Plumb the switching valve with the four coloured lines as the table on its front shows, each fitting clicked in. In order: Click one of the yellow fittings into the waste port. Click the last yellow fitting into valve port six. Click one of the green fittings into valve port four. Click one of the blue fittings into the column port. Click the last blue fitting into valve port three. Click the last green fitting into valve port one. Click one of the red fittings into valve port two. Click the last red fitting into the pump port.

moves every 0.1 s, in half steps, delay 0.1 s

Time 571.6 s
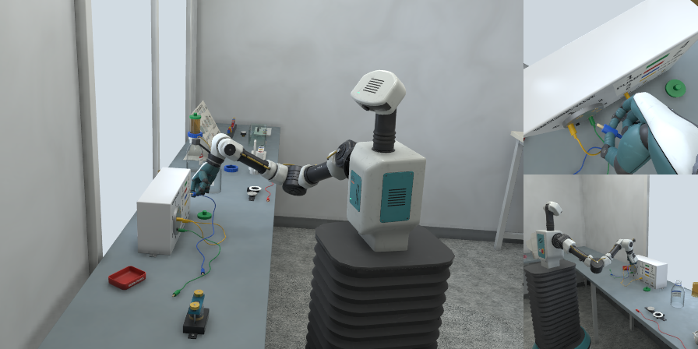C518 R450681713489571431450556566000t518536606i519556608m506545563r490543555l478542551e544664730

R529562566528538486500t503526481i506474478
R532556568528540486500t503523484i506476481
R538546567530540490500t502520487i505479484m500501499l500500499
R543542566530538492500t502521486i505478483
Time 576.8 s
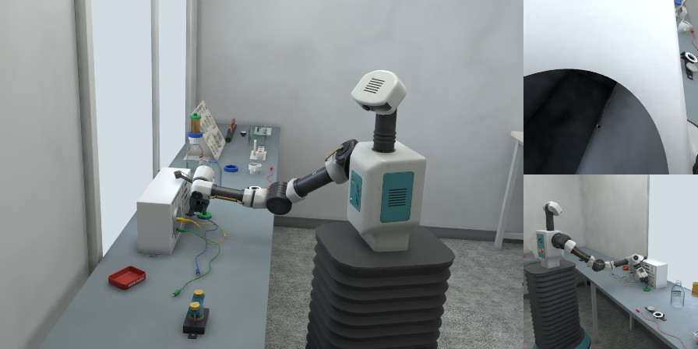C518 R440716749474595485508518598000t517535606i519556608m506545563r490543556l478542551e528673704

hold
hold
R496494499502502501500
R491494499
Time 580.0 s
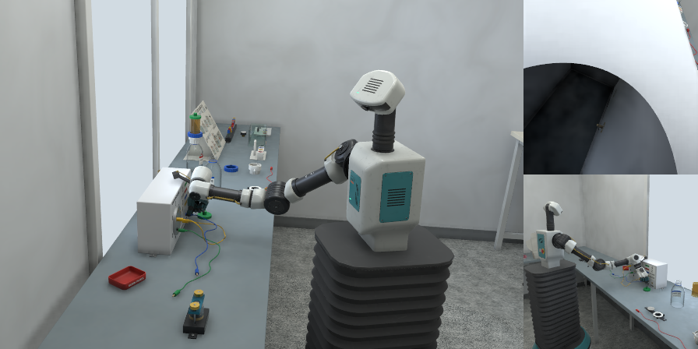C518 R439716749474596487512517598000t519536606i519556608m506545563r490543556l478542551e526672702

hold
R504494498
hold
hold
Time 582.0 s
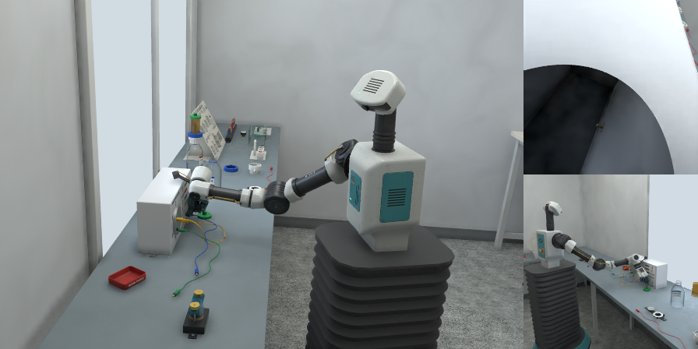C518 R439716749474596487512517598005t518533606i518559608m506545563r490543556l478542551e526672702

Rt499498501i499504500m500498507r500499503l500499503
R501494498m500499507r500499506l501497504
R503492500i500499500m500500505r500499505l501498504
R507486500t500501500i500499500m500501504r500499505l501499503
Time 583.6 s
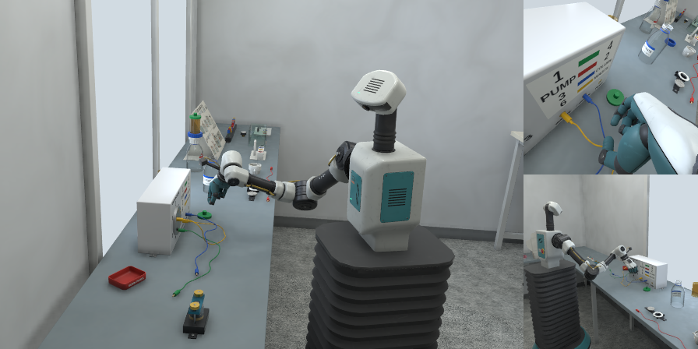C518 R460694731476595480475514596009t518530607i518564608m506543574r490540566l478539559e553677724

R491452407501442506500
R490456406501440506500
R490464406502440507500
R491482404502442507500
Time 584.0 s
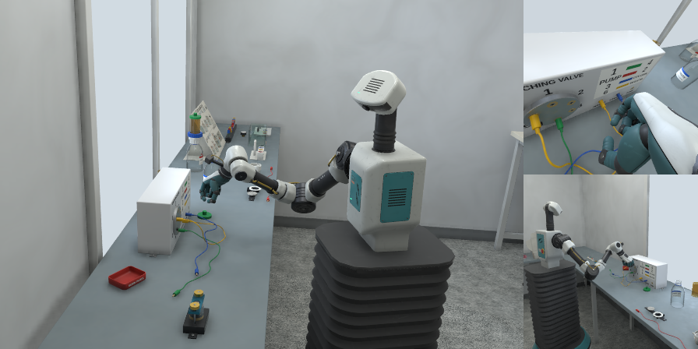C518 R459685713483595473439512578009t518530607i518564608m506543574r490540566l478539559e551678722

R491504404502442507500
R489526403502442504500
R491542404504440505500
R491550404502440507500
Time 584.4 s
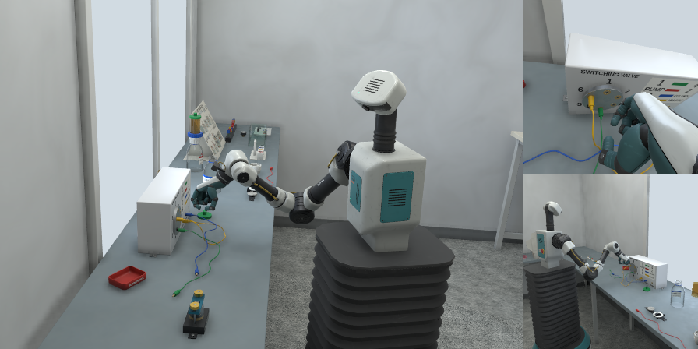C518 R457689691492595469410507544009t518530607i518564608m506543574r490540566l478539559e549687708

R492554405502442507500
R491554407502444507500
R491552407502444507500
R492548412504448505500
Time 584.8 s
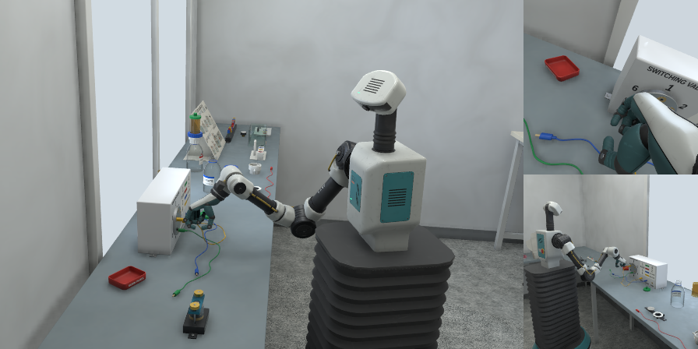C518 R455700673501595469400503505009t518530607i518564608m506543574r490540566l478539559e549693694

R495538429502456504500
R496526448500468503500
R500514470500480503500
R502504484
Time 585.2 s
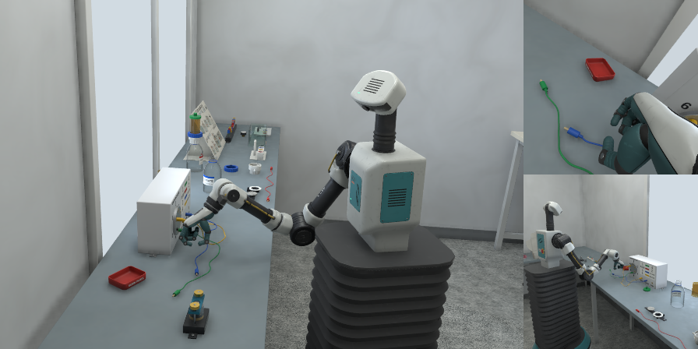C518 R454707662506596471402501481009t518530607i518564608m506543574r490540566l478539559e548695685

hold
hold
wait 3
R500496500
hold
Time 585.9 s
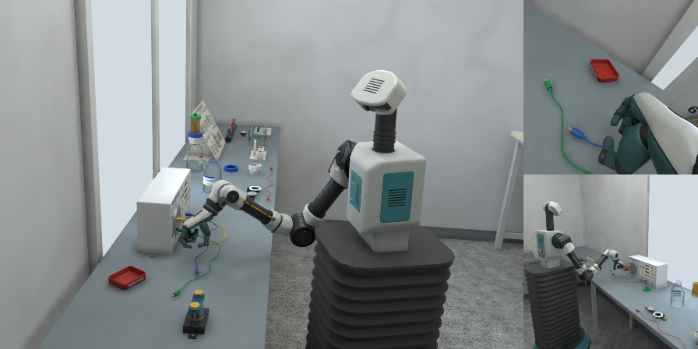C518 R454707661506596471402500480009t518530607i518564608m506543574r490540566l478539559e548695685

hold
R503496500
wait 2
R504506488t500496500i500503500
R507516478500504500500
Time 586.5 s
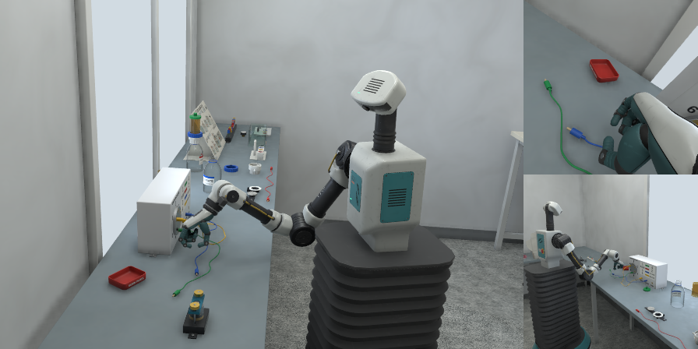C518 R454707661506596471402500480009t518530607i518564608m506543574r490540566l478539559e548695685

R511534461500508500500
R513546452500510500500
R515554449500508500500
R513552455502508501500
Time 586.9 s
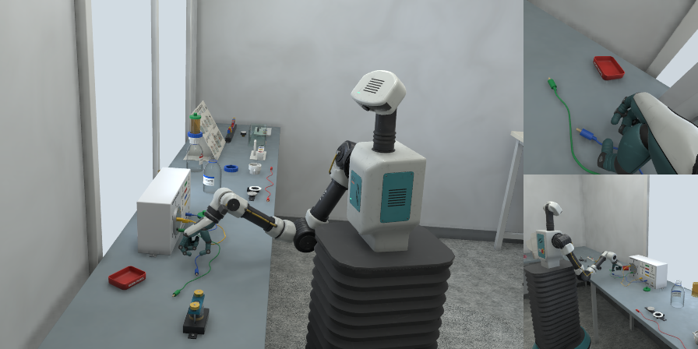C518 R456714655505596471401500484014t518526607i518567608m506543574r490540566l478539559e551697677

R510542470
R505530484
R502520494500502500500
R502512497
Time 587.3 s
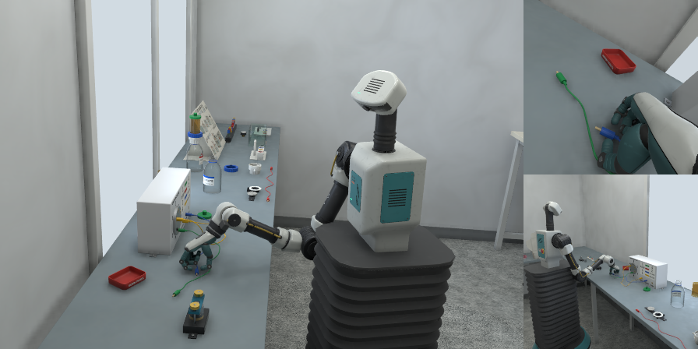C518 R457723648504596471401500488014t518526607i518567608m506543574r490540566l478539559e556700668

hold
hold
hold
Rt499500500
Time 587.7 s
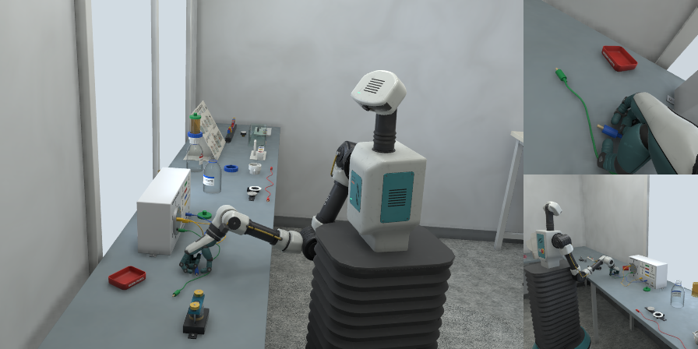C518 R457725648504596471401500489014t518526607i518567608m506543574r490540566l478539559e557700668

hold
hold
Rt500505500i500495500
hold
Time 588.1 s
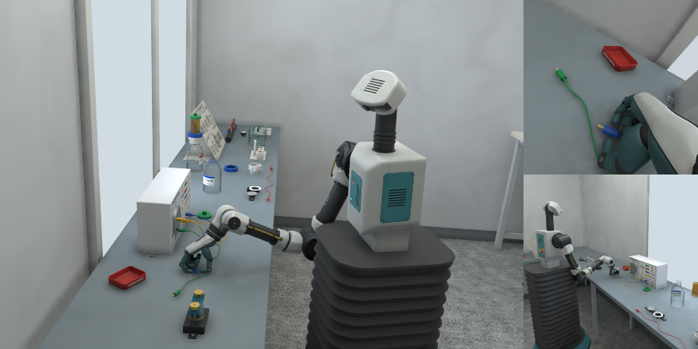C518 R457725648504596471401500489014t517526606i518567608m506543574r490540566l478539559e557700668

Ri500495500
Rt500502500i500495500
Rt500502500i501495500
Rt500502500i501495500
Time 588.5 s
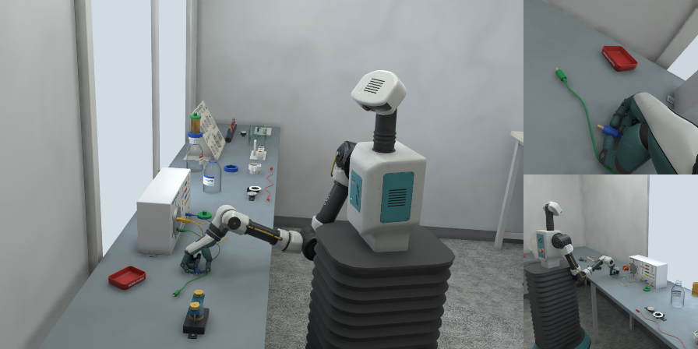C518 R457725648504596471401500489005t517532607i518560608m506543574r490540566l478539559e557700668

Rt500503500i501495500
Rt501504498i501495497
R503498500t502516491i503485489m500500498r500500497l501501498
Rt504526482i506477480m500500497
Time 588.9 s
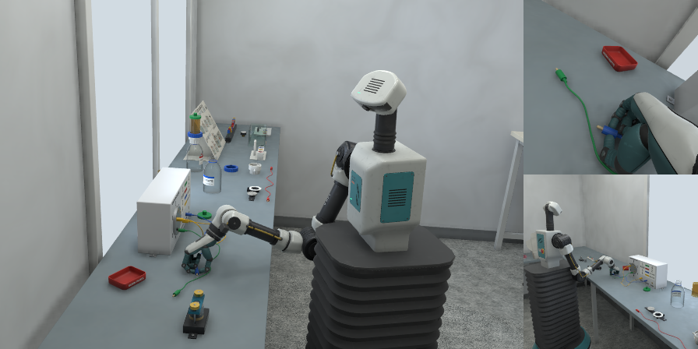C518 R457725648504596471401500489002t517533607i519557608m506543574r490540566l478539559e557700668

R501498498t504528480i506475479m500500497r500500497l501501497
R501498498i506474479m500500497r500500497
Rt504527481m500500497r500500497l500500498
R502498497m500500497r500500497l500500498
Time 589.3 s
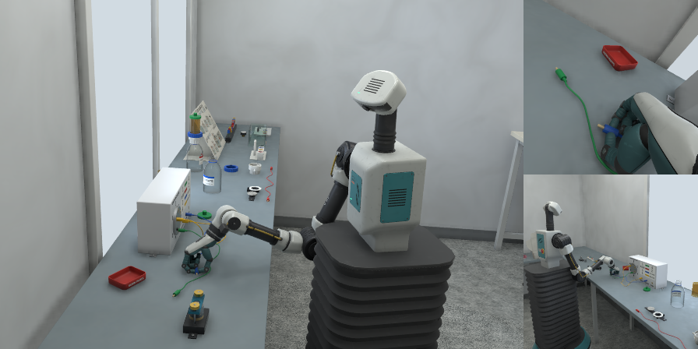C518 R457725648504596471401500489000t518536605i519556607m506543570r490540562l479540556e557700668

R502500497m500500497r500500497l500500498
hold
Rm500500497r500501497l500501498
R501498498
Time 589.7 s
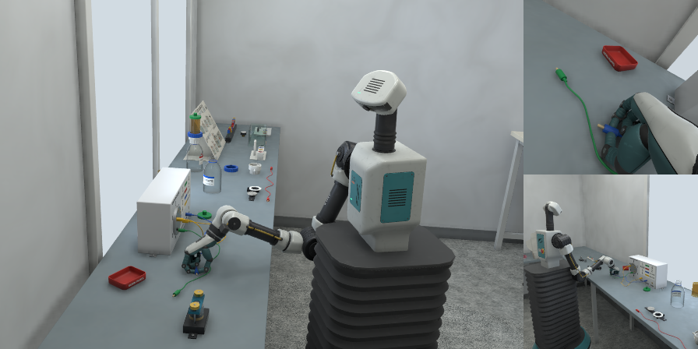C518 R457725648503596471401500489000t517536605i519557607m506544566r490540558l479540553e557700668

hold
Rm500501498r499501499l500501499
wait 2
R503490500i506473478r500502499
R504480501
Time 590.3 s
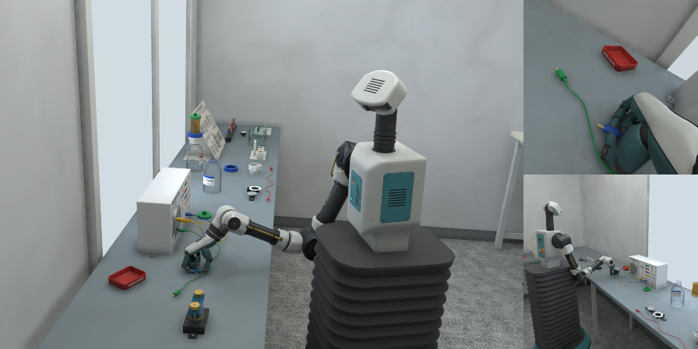C518 R457725648503596471401500489000t517536605i519557607m506545563r490542556l478542551e557700668

R508466506497506498500
R514456515495514494500
R525448530489524487500
R534446545484534481500
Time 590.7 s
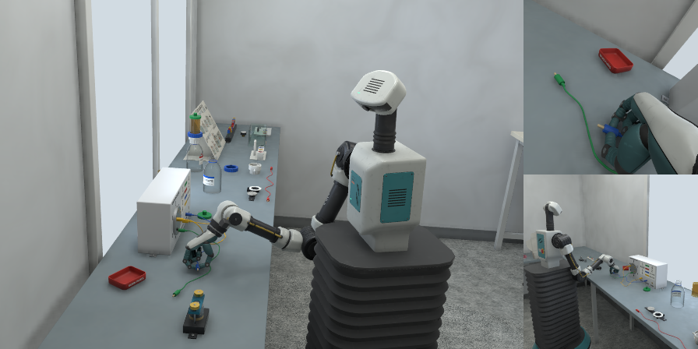C518 R459720650504595469400502493000t517537605i519557607m506545563r490543556l478542551e556700669

R541444555480542476500
R547446561479546475500
R548448563479548475500
R548448563477550473500
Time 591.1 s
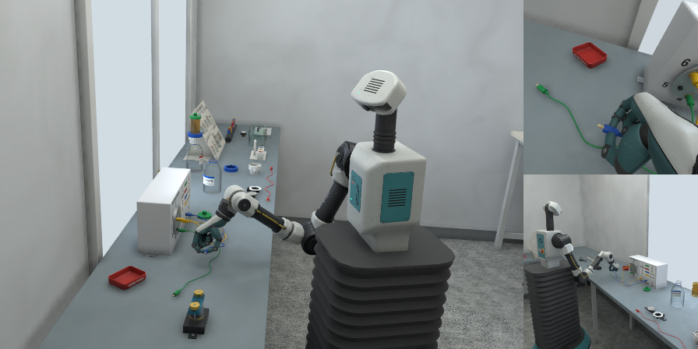C518 R467708661507589454404519522000t517537605i519557607m506545563r490543556l478542551e558699687

R547450561478550472500
R541454562480550473500
R528462563482550474500
R513472564483552475500
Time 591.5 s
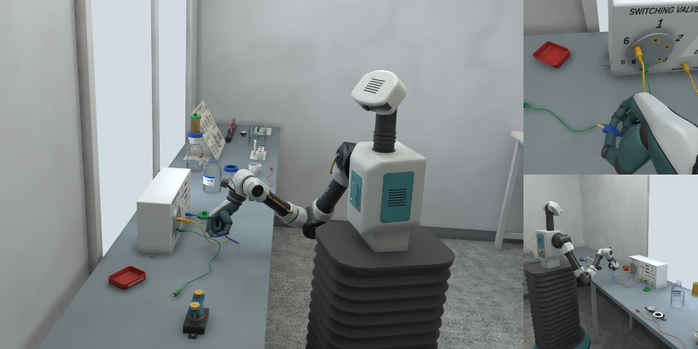C518 R475700672505581442419538545000t517537605i519557607m506545563r490543556l478542551e561693706

R497482565487554478500
R484492565491556479500
R479496566493556480500
R476496564493556480500
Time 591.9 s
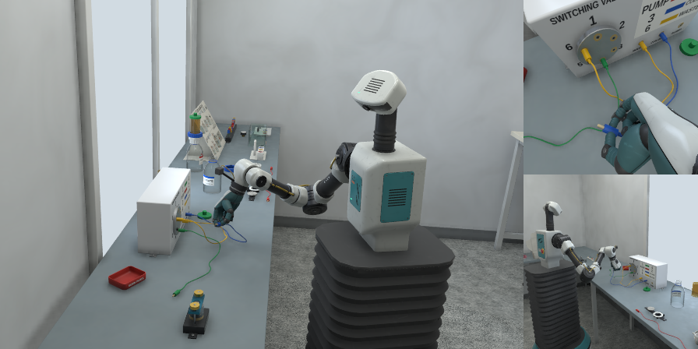C518 R475696685494575434447554566000t517537605i519557607m506545563r490543556l478542551e561680725

R477496565494556481500
R477500562494554481500
R471508556496548482500
R465518544496538485500
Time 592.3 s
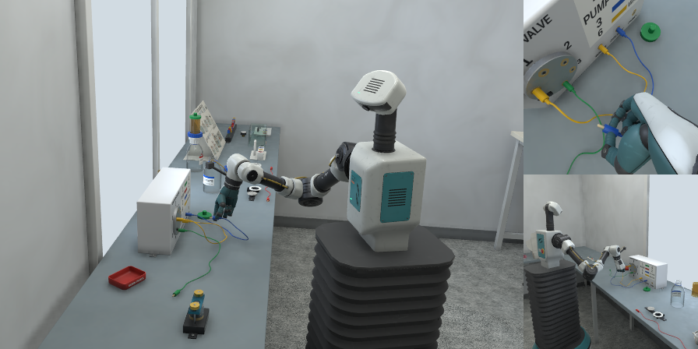C518 R469696699480574436483562577000t517537605i519557607m506545563r490543556l478542551e557674729

R459530529497526490500
R458538517498516496500
R465536507
R476526502
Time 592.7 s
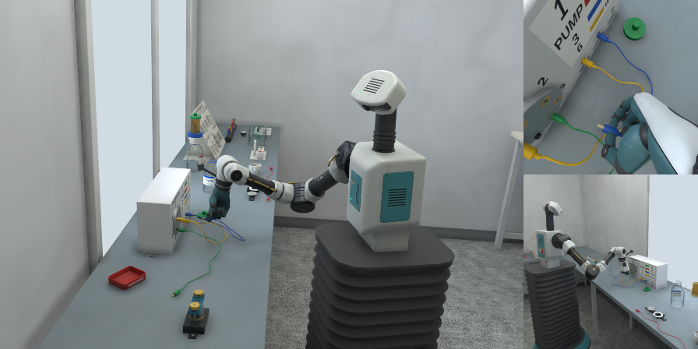C518 R460703706473574439504565576000t517537605i519557607m506545563r490543556l478542551e548680718

R490512500
R498502499
hold
hold
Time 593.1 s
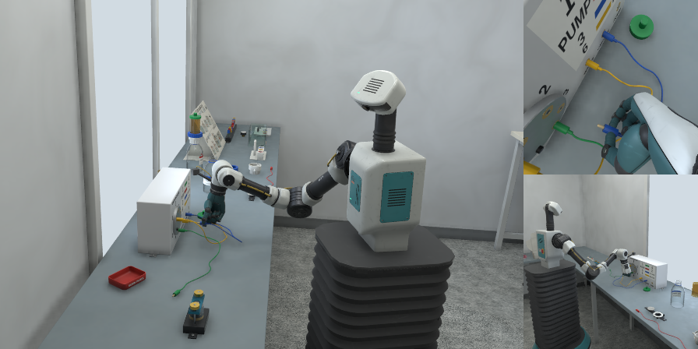C518 R457706706472574439504564576000t517537605i519557607m506545563r490543556l478542551e547681716

R491496499500502500500
R481494499501504498500
R465494497501506498500
R452494497503506500500
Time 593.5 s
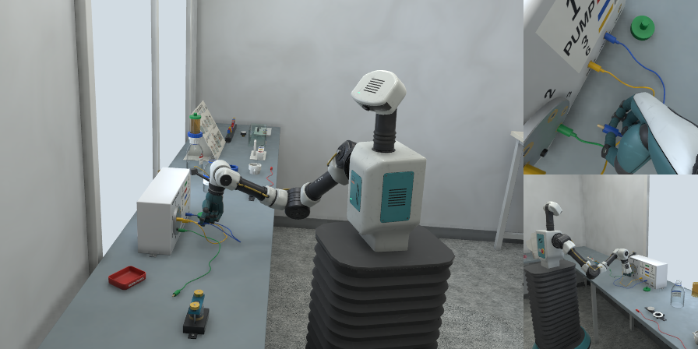C518 R454706706471575440506564576000t517537605i519557607m506545563r490543556l478542551e543681712

R450494498500506500500
R454494499500504500500
R468494499
R483496500502502501500
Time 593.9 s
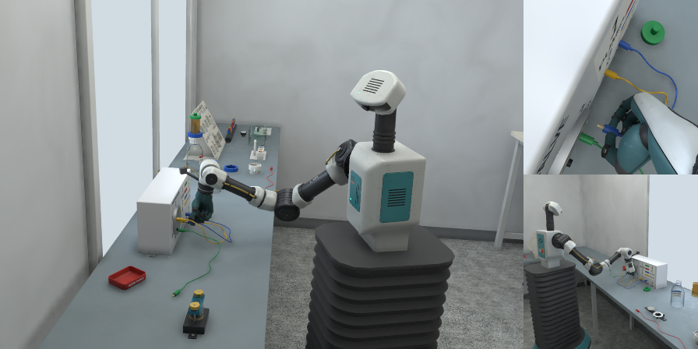C518 R445706706470575440509564576000t517537605i519557607m506545563r490543556l478542551e535679705

R493496500
hold
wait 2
R498496499
R496496499
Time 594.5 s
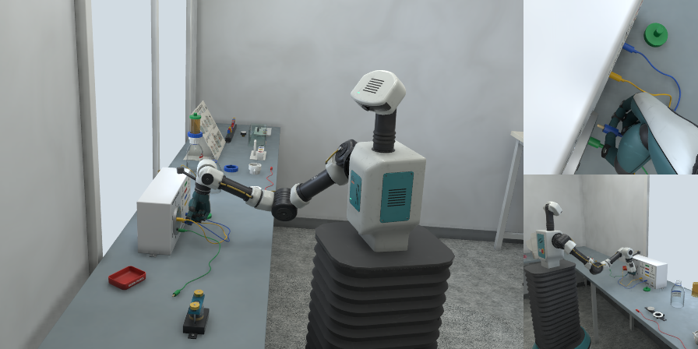C518 R443706706470575441509564576000t517537605i519557607m506545563r490543556l478542551e532678703

R493496500
R493496500
R493496500
R494494498
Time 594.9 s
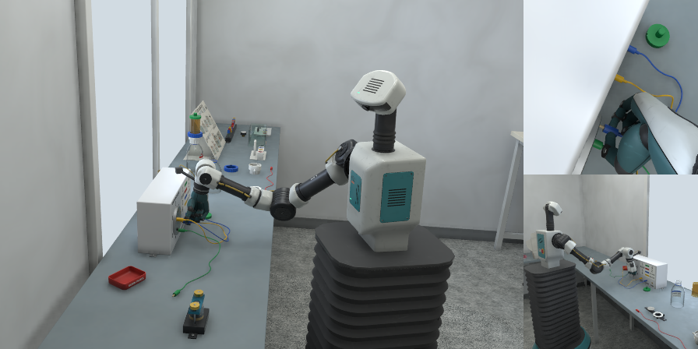C518 R441706707470575441509564576000t517537605i519557607m506545563r490543556l478542551e531677701

R492494497500502500500
R491494499
R494494498500502500500
hold
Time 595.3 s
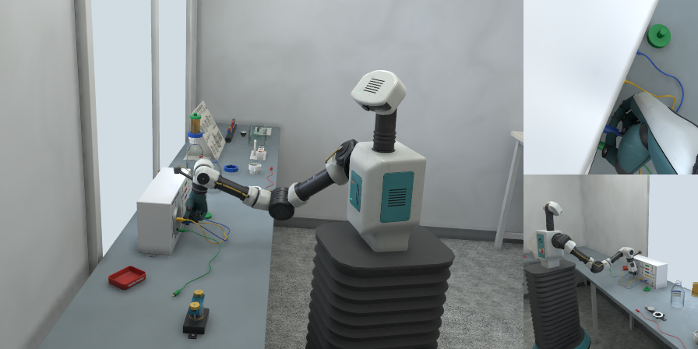C518 R440706706470575441510564576000t517537605i519557607m506545563r490543556l478542551e529677700

hold
R496494499500502500500
R493494500
R490492497500504497500
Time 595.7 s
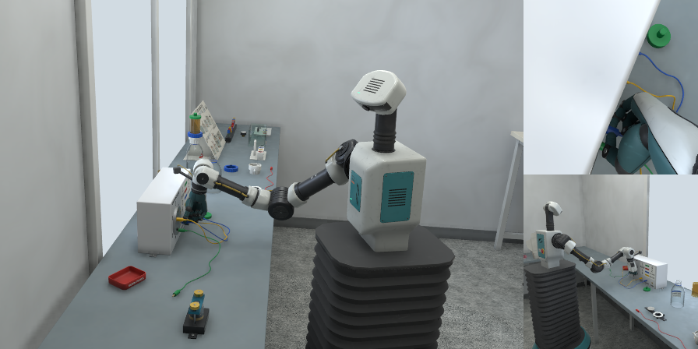C518 R440706707469575441512564576000t516537605i519557607m506545563r490543556l478542551e529676700

R490492497
R487492498500504497500
R487492498
hold
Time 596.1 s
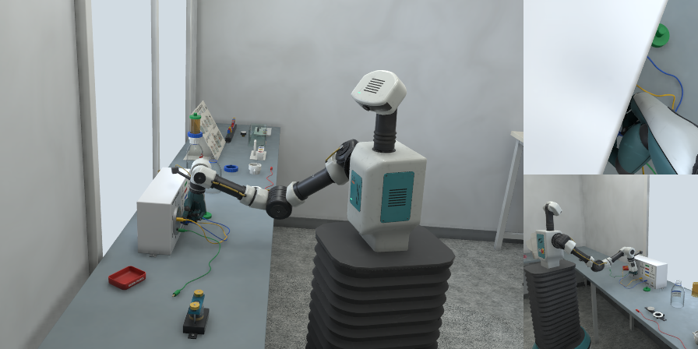C518 R439706707470575442514564576000t516537605i519557607m506545563r490543556l478542551e527675698

hold
hold
R498494499
R504494498500500500500
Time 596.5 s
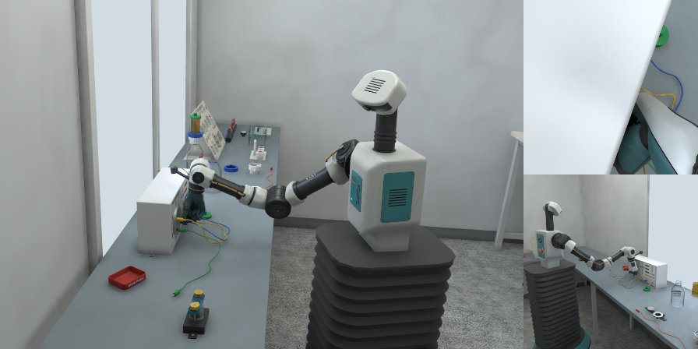C518 R438706707470576442515564575000t515537605i519557607m506545563r490543556l478542551e526674698

R507496498
R510496497
hold
hold
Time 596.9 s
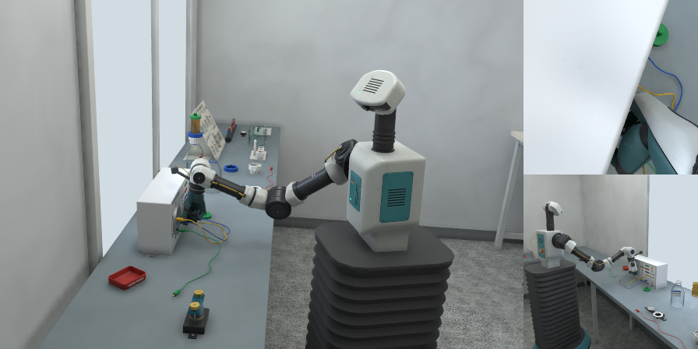C518 R439706706470576442515564575000t517537605i519557607m506545563r490543556l478542551e527675698

hold
R504494498
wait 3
Rt503517490i504481488
Rt501503499i501496499
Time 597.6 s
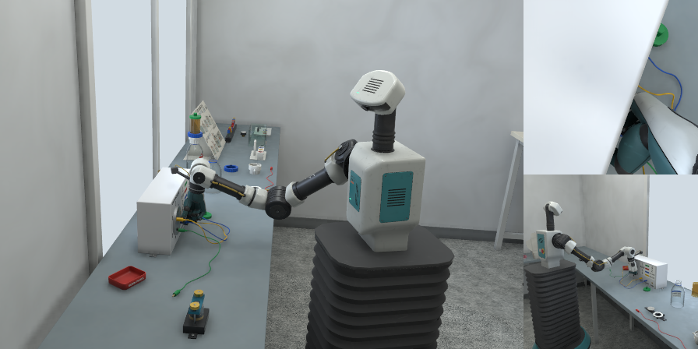C518 R439706706470576442515564575000t517537605i519557607m506545563r490543556l478542551e527675698

Rt500498500i500501500
Rt500497500i500503499
Rt500494501i499506499m500500502r500499501l500499501
Rt500494501i499506499m500499506r500500503l500500503
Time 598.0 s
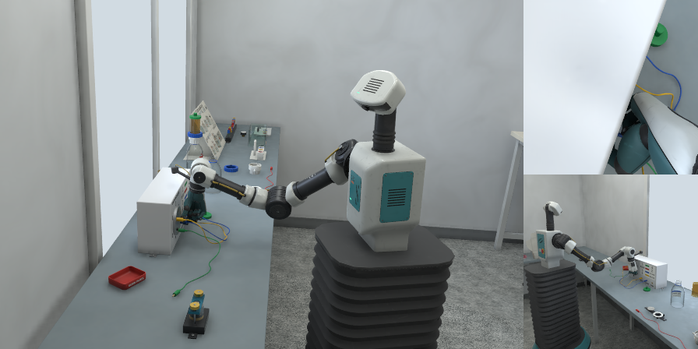C518 R439705706470576442516564575004t517533606i519560608m506545563r490543556l478542551e527675699

Rt500498500i499504500r500499504l501498505
Rm500500506r500497505l500499503
R504494501i500499501m500500506r500498505l501498504
R509490504i500499500r500499505
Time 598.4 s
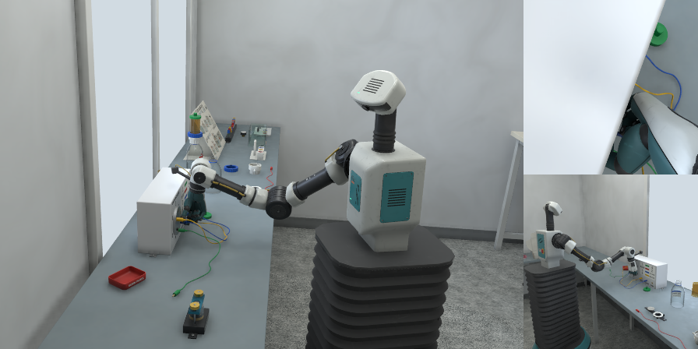C518 R439706706470576442516564575010t517530606i518565607m506544569r490541560l478540555e527675699

R517482510l501499503
R529474514496500502500r500500502
R548466515492500504500
R571460512486498505500
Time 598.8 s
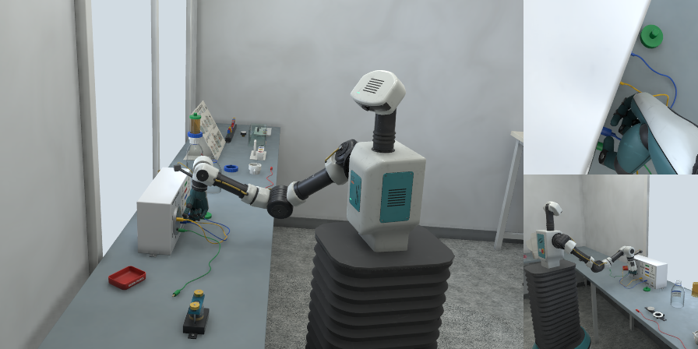C518 R442703708469575441515565575009t517530606i518564608m506543574r490540565l479539559e530676702

R585458505485494507500
R587462497489486509500
R576470484495478511500
R557476472507468515500
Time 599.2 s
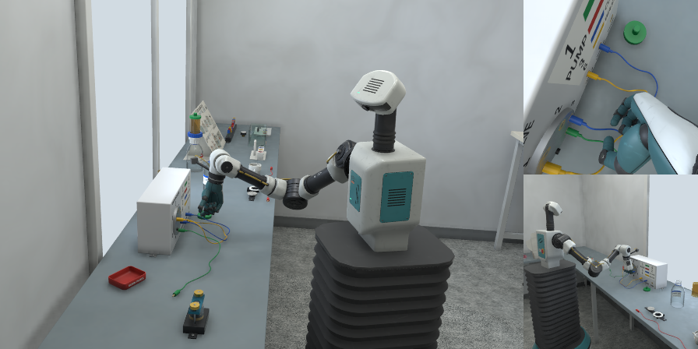C518 R456696710468569435509571570009t517530606i518564608m506543574r490540566l479539559e546673724

R539482467517460517500
R527488463525456520500
R522490464526454522500
R523490462528454523500
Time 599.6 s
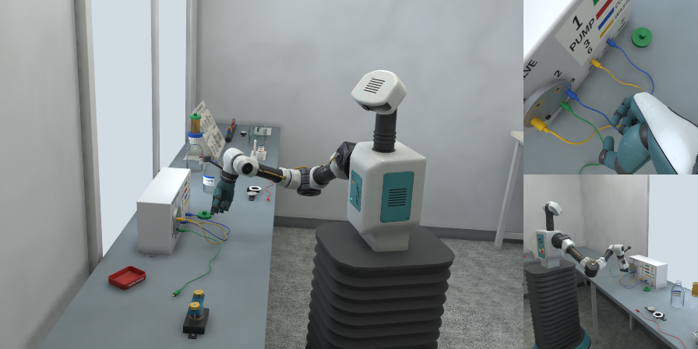C518 R466693704476572435483563576009t517530606i518564608m506543574r490540566l479539559e557667735

R522488464528454523500
R521490461529454521500
R520490463529454521500
R519492464527458520500
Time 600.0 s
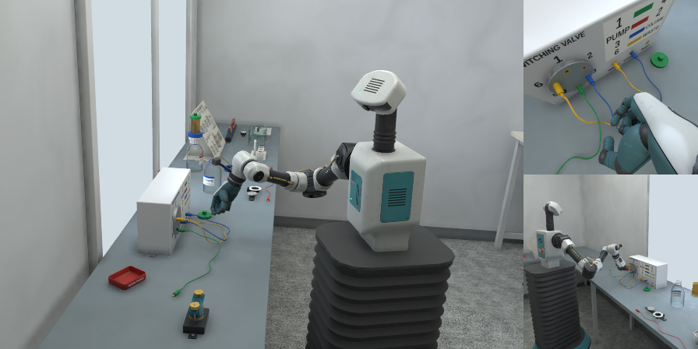C518 R470691698484581443450543575009t517530606i518564608m506543574r490540566l479539559e562670735

R517492470521466518500
R512494477515476513500
R508496486510484507500
R504498491
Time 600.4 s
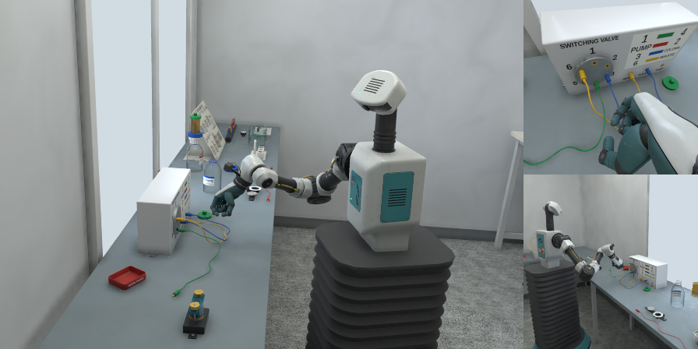C518 R474691692487587453428523565009t517530606i518564608m506543574r490540566l479539559e566675732

hold
hold
hold
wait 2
R496498495
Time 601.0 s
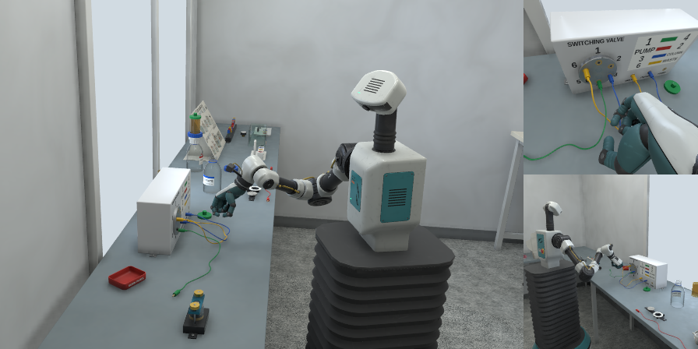C518 R474691692487588454426523564009t517530606i518564608m506543574r490540566l479539559e566675732

hold
hold
hold
B501502500
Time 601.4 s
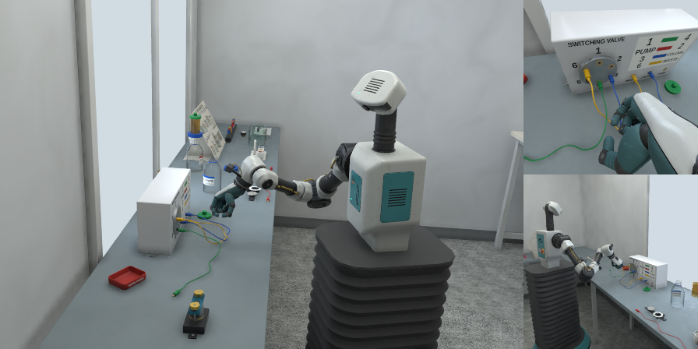C518 R474691692487588454427523564009t517530606i518564608m506543574r490540566l479539559e566677730

B503509500
B506521500
B510535500
R498494486502500501500 B513546501
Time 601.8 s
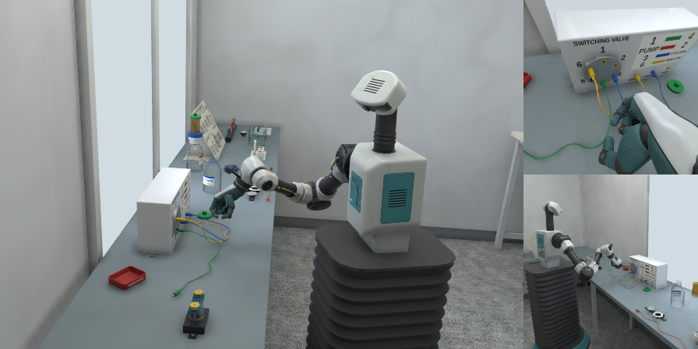C518 R474691687487588453426523564009t517530606i518564608m506543574r490540566l479539559e565677726

B515554501
B517559500
B518562500
B518561500
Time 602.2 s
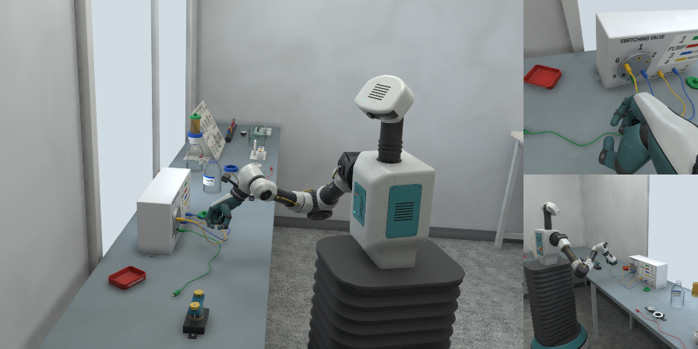C518 R471690661487588454426522564009t517530606i518564608m506543574r490540566l479539559e563677703

B517559500
B515553500
B512543500
B509532500
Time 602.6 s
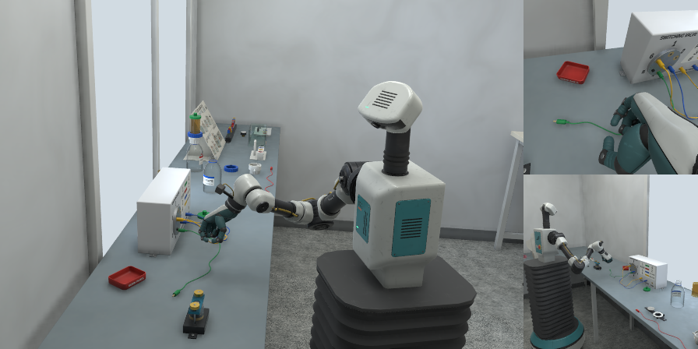C518 R469691636487588454426522564009t517530606i518564608m506543574r490540566l479539559e561676678

B506521500
hold
hold
hold
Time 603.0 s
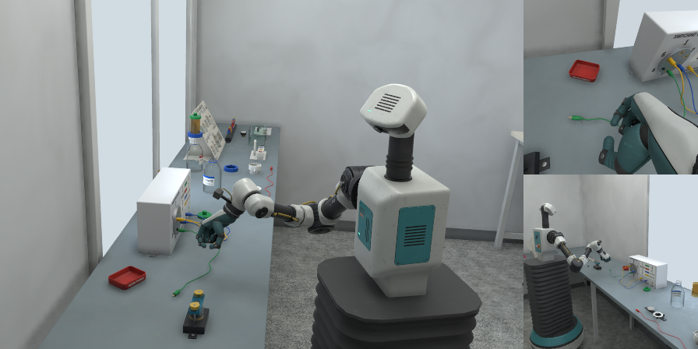C518 R468691628487588454426522564009t517530606i518564608m506543574r490540566l479539559e560676668

hold
hold
hold
hold
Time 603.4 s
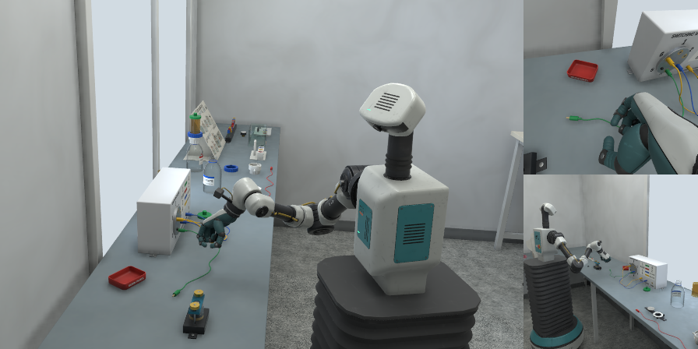C518 R468691630487588454426522564009t517530606i518564608m506543574r490540566l479539559e560677668

hold
hold
hold
hold
